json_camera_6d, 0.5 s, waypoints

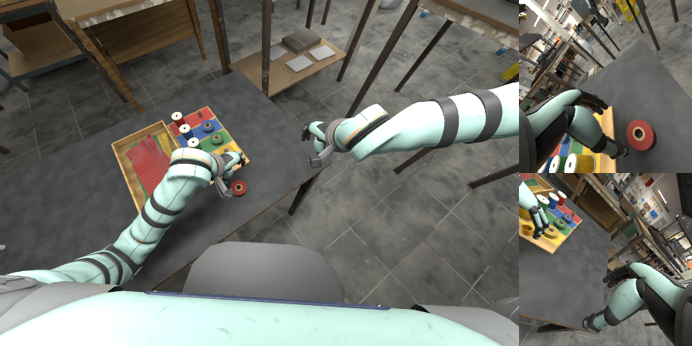R 137 -64 500, 1 44 90, -27 -86 43, 65, tips 13 0 105, 18 78 106, 4 78 106. L -74 1 557, 1 44 90, -47 79 -39, 65, tips 13 0 105, 18 -78 105, 3 -78 106. Base. Camera 582, -1 -44 -90
{"right": {"position": [0.137, -0.064, 0.500], "rotation": [-0.964, 0.242, -0.109, -0.266, -0.863, 0.431], "gripper": 0.065, "thumb": [0.013, 0.000, 0.105], "index": [0.018, 0.078, 0.106], "middle": [0.004, 0.078, 0.106]}, "left": {"position": [-0.074, 0.001, 0.557], "rotation": [0.880, 0.422, -0.217, -0.474, 0.791, -0.387], "gripper": 0.065, "thumb": [0.013, 0.000, 0.105], "index": [0.018, -0.078, 0.105], "middle": [0.003, -0.078, 0.106]}, "base": [0.000, 0.000, 0.000]}

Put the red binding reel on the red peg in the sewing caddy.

{"right": {"position": [0.137, -0.064, 0.500], "rotation": [-0.964, 0.242, -0.109, -0.265, -0.863, 0.431], "gripper": 0.065, "thumb": [0.013, 0.000, 0.105], "index": [0.018, 0.078, 0.106], "middle": [0.004, 0.078, 0.106]}, "left": {"position": [-0.067, 0.039, 0.593], "rotation": [0.883, 0.417, -0.216, -0.470, 0.793, -0.387], "gripper": 0.066, "thumb": [0.013, -0.001, 0.104], "index": [0.018, -0.078, 0.105], "middle": [0.003, -0.079, 0.106]}, "base": [0.000, 0.000, 0.000]}
